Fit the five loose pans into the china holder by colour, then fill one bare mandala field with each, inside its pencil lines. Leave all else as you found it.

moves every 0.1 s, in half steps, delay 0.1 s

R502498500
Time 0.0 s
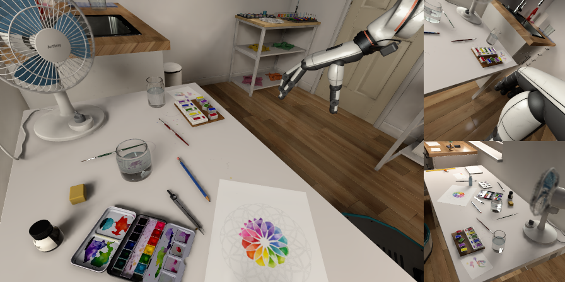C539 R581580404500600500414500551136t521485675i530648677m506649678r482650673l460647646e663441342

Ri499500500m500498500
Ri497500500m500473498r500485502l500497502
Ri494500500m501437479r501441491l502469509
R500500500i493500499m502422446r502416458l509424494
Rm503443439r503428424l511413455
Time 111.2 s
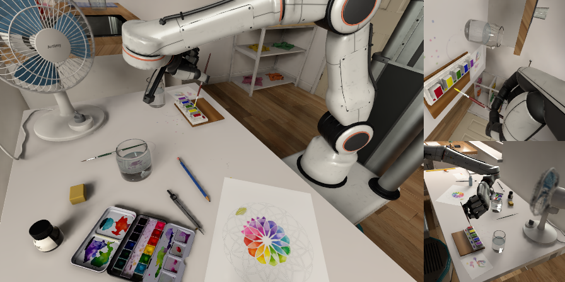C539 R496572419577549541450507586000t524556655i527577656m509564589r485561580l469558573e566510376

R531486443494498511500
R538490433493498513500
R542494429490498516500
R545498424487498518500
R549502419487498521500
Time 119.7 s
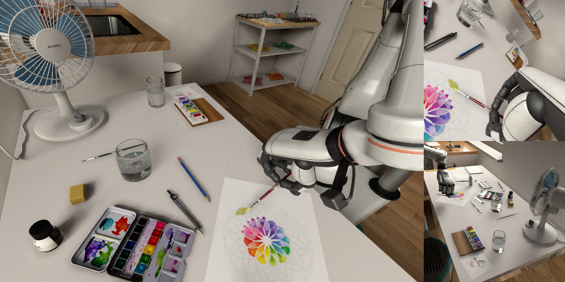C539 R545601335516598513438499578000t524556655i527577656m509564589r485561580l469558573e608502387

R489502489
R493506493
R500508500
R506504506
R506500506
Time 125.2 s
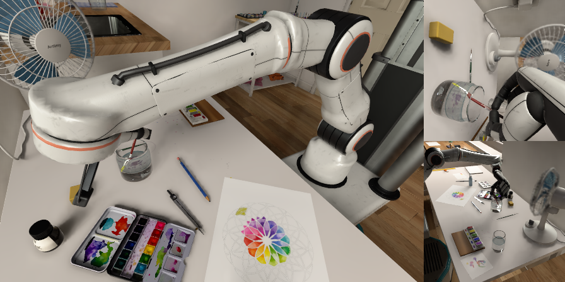C539 R458583356539564566414501550000t524556655i527577656m509564589r485561580l469558573e553524350

R470498527
R490502513
R537498474
R525494480
R490498510
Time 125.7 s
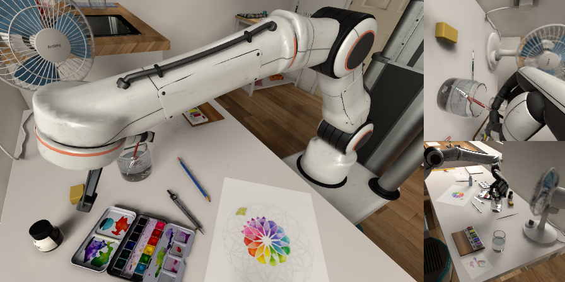C539 R461583354538564566413500550000t524556655i527577656m509564589r485561580l469558573e554523350

R482502518
R493500510
R501496501
hold
hold
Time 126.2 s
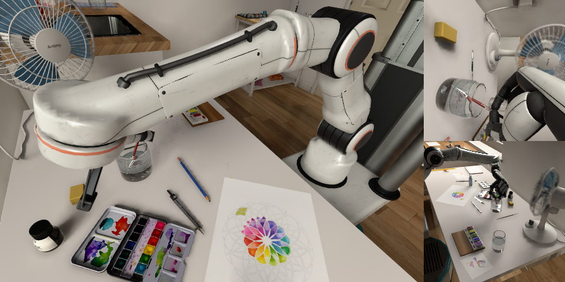C539 R458583357539564566414500550000t524556655i527577656m509564589r485561580l469558573e553524351

hold
hold
hold
hold
R506488506
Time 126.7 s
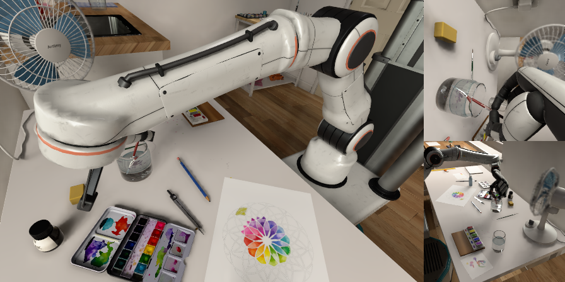C539 R458583357539564566414500550000t524556655i527577656m509564589r485561580l469558573e553524351

R510474510
R517452520
R521438527
R525428531
R524430530
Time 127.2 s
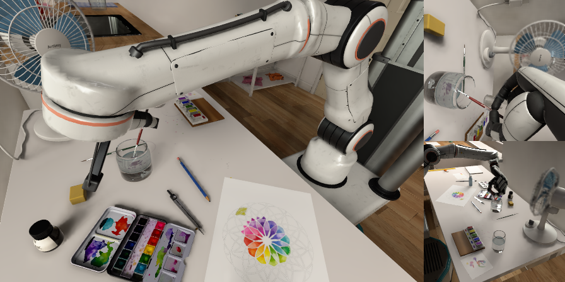C539 R462572361538564566413500550000t524556655i527577656m509564589r485561580l469558573e559518355

R521440527501502499500
R517456523
R517470523501504499500
R520478528503506497500
R524484535503508497500
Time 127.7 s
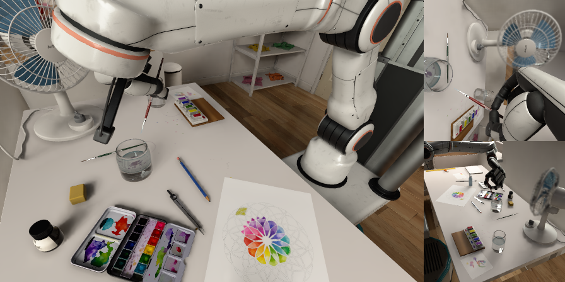C539 R468559368540564566414500552000t524556655i527577656m509564589r485561580l469558573e564514359

R528488542501510496500
R533492552503512494500
R538498561506516494500
R541504566506520492500
R541508569507522490500
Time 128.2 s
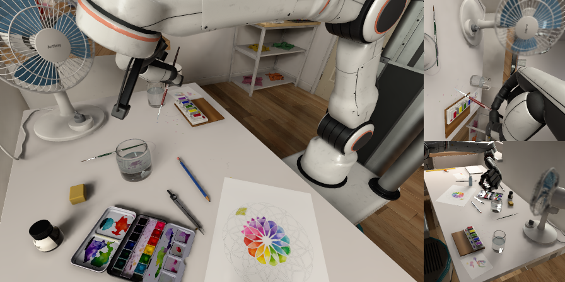C539 R477557381550560562421502562000t524556655i527577656m509564589r485561580l469558573e567511365

R543512573507524490500
R543518573506524489500
R538522572506522489500
R537526571504522490500
R534528565504520490500
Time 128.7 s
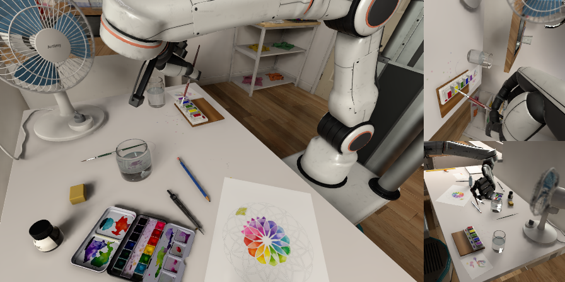C539 R489562400568552552437506577000t524556655i527577656m509564589r485561580l469558573e567510371

R531530559503516492500
R526532548503512494500
R521530541501510496500
R517530531501508496500
R513530524503506497500
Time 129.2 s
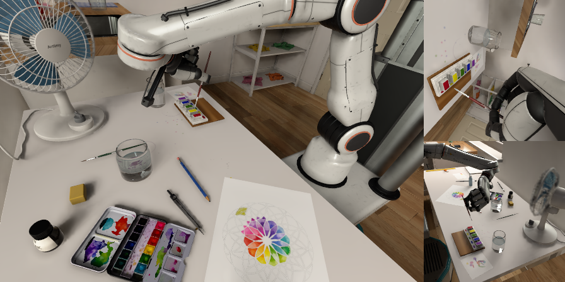C539 R497570414578547543448508585000t524556655i527577656m509564589r485561580l469558573e565511375

R507526513501504499500
R504520507
R503510503500500500500
hold
hold
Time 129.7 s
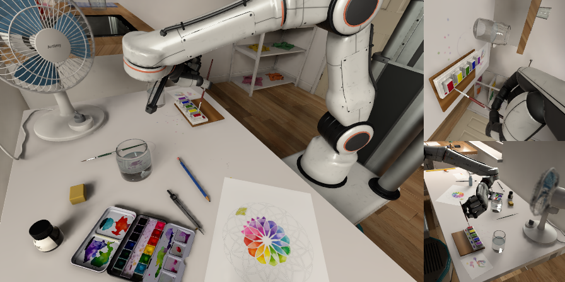C539 R498576416579545541451508587000t524556655i527577656m509564589r485561580l469558573e564511375

R501504501
R503510503
R504510501
R503508500
R501504501
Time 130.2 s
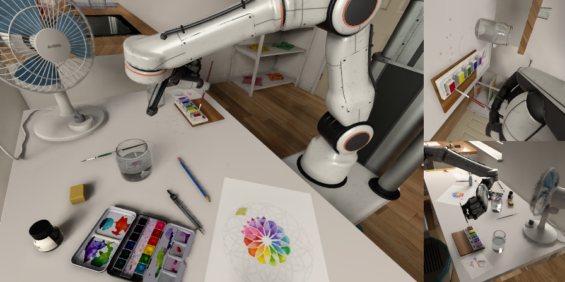C539 R498577416579545541451508587000t524556655i527577656m509564589r485561580l469558573e563512375

R500502503
R499498504
hold
hold
R501500499
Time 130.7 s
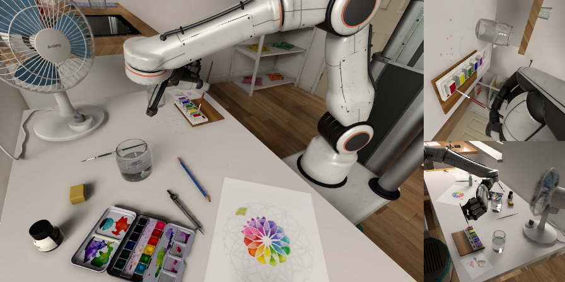C539 R498578417579545541451508587000t524556655i527577656m509564589r485561580l469558573e563512375

R503500497
R504500496
R504500496
R504500496
hold
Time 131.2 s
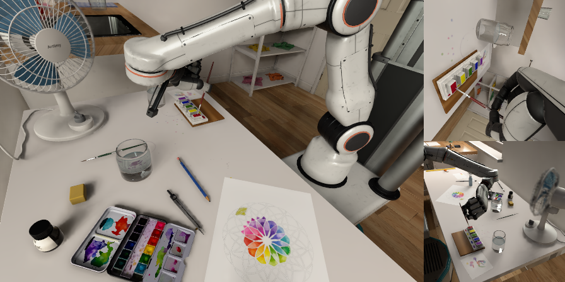C539 R498578416579545541451508587000t524556655i527577656m509564589r485561580l469558573e563512375

hold
hold
hold
R500500503
hold
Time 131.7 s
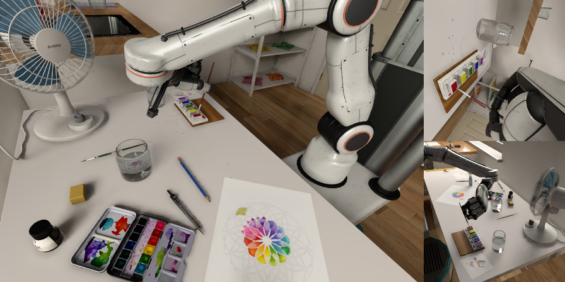C539 R498578416579545541451508587000t524556655i527577656m509564589r485561580l469558573e563512375

hold
R501500501
hold
hold
R500498503
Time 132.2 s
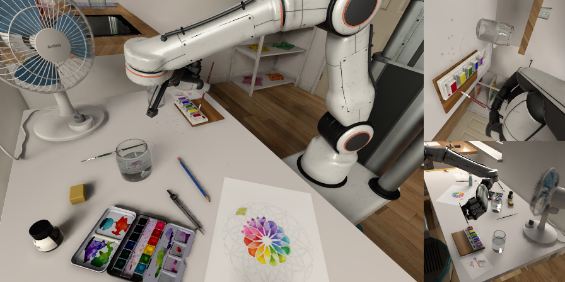C539 R498578416579545541451508587000t524556655i527577656m509564589r485561580l469558573e563512375

R499498504
hold
R501500501
hold
R504500499
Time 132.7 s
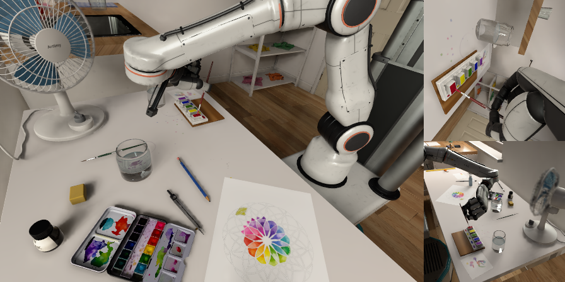C539 R498578417579545541451508587000t524556655i527577656m509564589r485561580l469558573e563512375

R504500496
R503500494
R504500496
R503500497
hold
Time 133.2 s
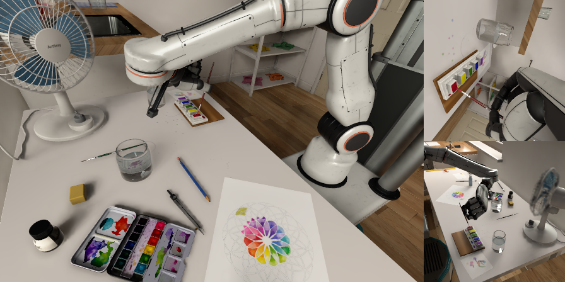C539 R499578416579545541451508587000t524556655i527577656m509564589r485561580l469558573e563512375

hold
R500500503
R500500506
R500500506
R499500504
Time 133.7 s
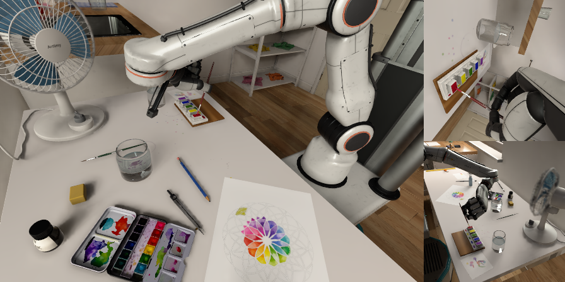C539 R498578416579545541451508587000t524556655i527577656m509564589r485561580l469558573e563512375

hold
hold
hold
R503500500
R504500496
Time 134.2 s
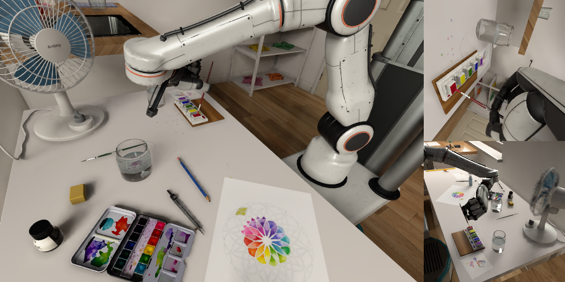C539 R498578417579545541451508587000t524556655i527577656m509564589r485561580l469558573e563512375

hold
R504500496
R504500496l500499501
hold
R501500501
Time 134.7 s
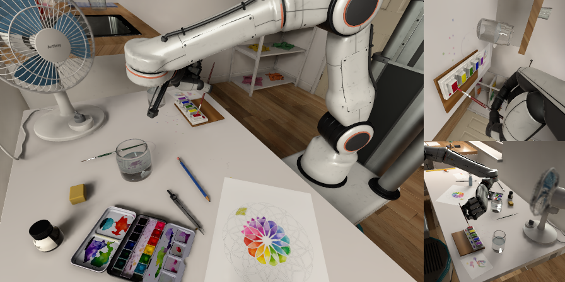C539 R499578416579545541451508587000t524556655i527577656m509564589r485561580l469558574e563512375

R500500503l501499501
R499500504
hold
hold
hold
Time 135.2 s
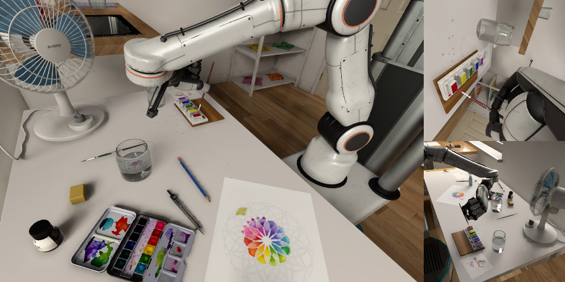C539 R498579416579545541451508587000t524556655i527577656m509564589r485561580l469557574e563512375

R503488500
R503478500
R504474493500498503500
R507476484
R510478476497498503500
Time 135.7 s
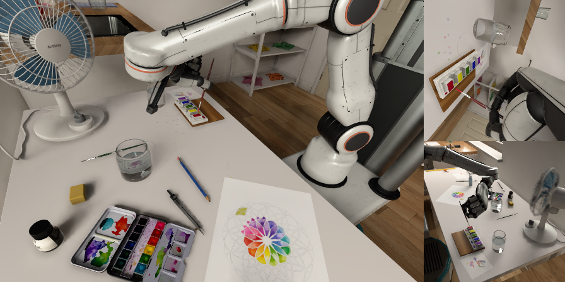C539 R499574415578546542450508586000t524556655i527577656m509564589r485561580l469557574e566510375

R513478467497498506500
R518480453496498507500
R523482443494496508500
R525486435494496511500
R530488428493496513500
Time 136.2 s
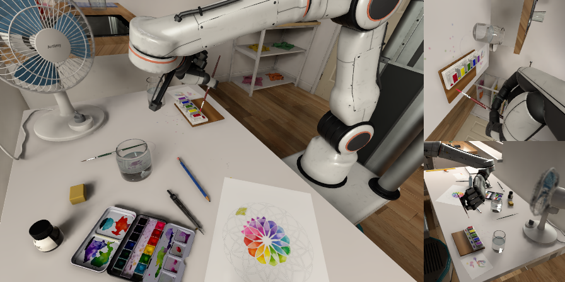C539 R503570403574553543446507584000t524556655i527577656m509564589r485561580l469557574e574507373

R532490422490494516500
R535494419489494517500
R537498415487492518500
R537502415486492520500
R538506414484492521500
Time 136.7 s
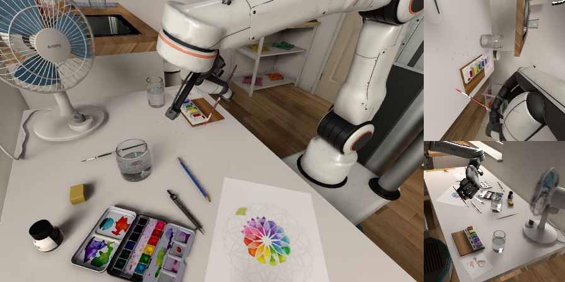C539 R511569381560567542439505579000t524556655i527577656m509564589r485561580l469557574e588503373

R538510414483492523500
R538514411482490521500
R537516412482490521500
R535520411480490520500
R532524411479490521500
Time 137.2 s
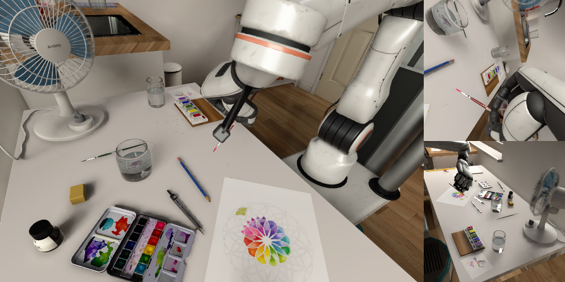C539 R520574356540584537430502572000t524556655i527577656m509564589r485561580l469557574e599502376

R530528411480492520500
R530532414480492517500
R525534418482492516500
R521534425483494514500
R518534434484494510500
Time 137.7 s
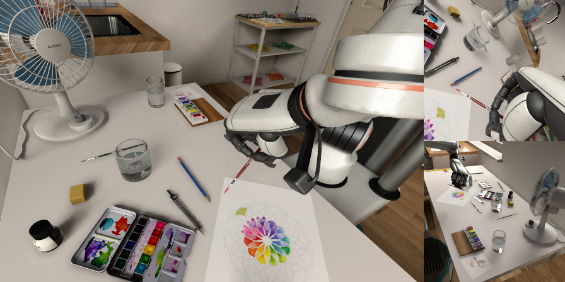C539 R526583332522594526424499565000t524556655i527577656m509564589r485561580l469557574e602502377

R514534443487496507500
R511532455490498507500
R508534463492498506500
R504534473493498504500
R504532482493498501500
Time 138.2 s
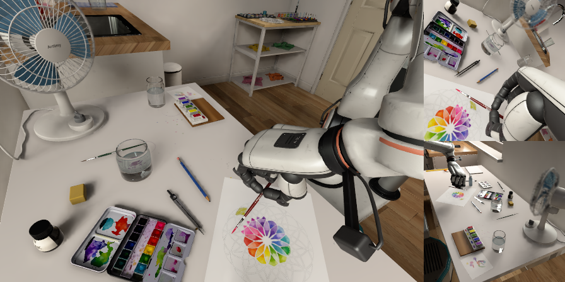C539 R529593318514597519422499562000t524556655i527577656m509564589r485561580l469557574e600502373

R501528490496498501500
R501522496496498501500
R500512500
hold
hold
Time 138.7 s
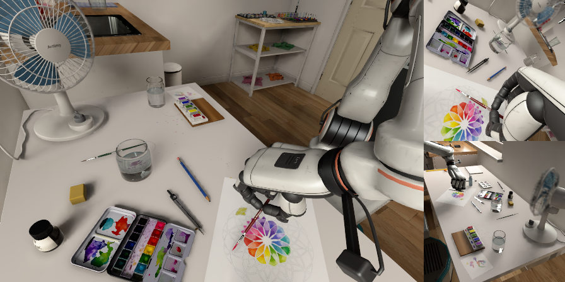C539 R530599315513598517421500561000t524556655i527577656m509564589r485561580l469557574e600502373

hold
hold
hold
hold
hold
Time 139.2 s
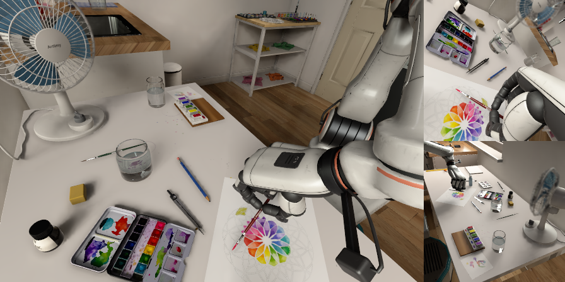C539 R530599315513598517421500561000t524556655i527577656m509564589r485561580l469557574e600502373

hold
R501510507
R504520510
R506518508
R504510507
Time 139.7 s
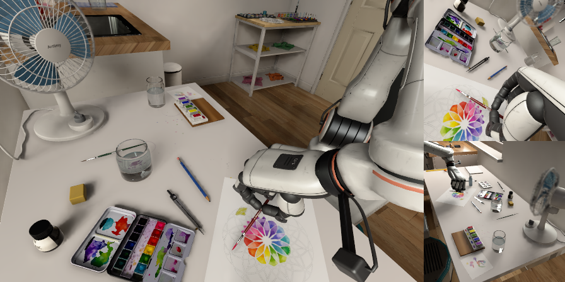C539 R530601316513598517421500561000t524556655i527577656m509564589r485561580l469557574e600502373

R506504508
R508502511
R511500511
R511498511
R508498511
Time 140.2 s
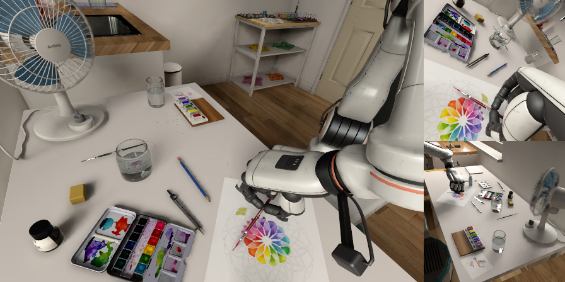C539 R533603319513598516421500561000t524556655i527577656m509564589r485561580l469557574e601502376

R507498510
R504494507
R503490503
hold
hold
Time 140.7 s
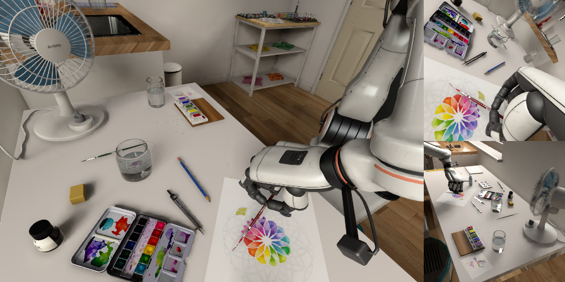C539 R534601320513598516421500561000t524556655i527577656m509564589r485561580l469557574e602502377

hold
R489498492
R480500483
R486504489
R497508500
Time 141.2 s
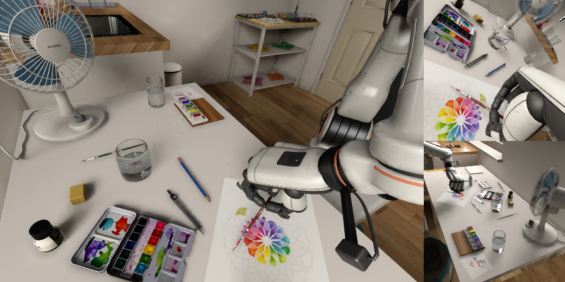C539 R531602318513598517421500561000t524556655i527577656m509564589r485561580l469557574e600502374

R507504510
R511502514
R510498513
R507498510
R503494506
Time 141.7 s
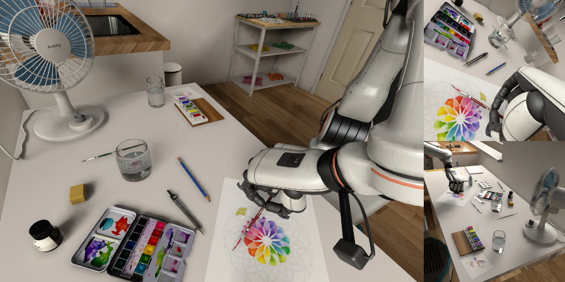C539 R533603320513598516421500561000t524556655i527577656m509564589r485561580l469557574e602502377

R501490504
hold
hold
hold
R490498487
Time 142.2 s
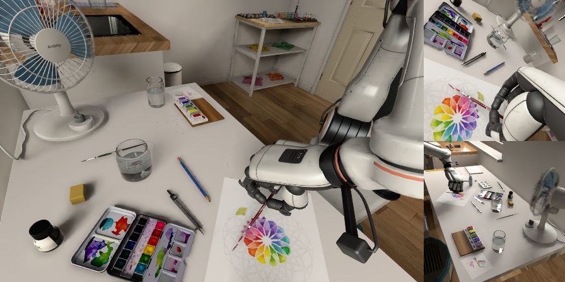C539 R534601321513598516421500561000t524556655i527577656m509564589r485561580l469557574e602502377

R479500476
R484506484
R497508500
R506506508
R506502511
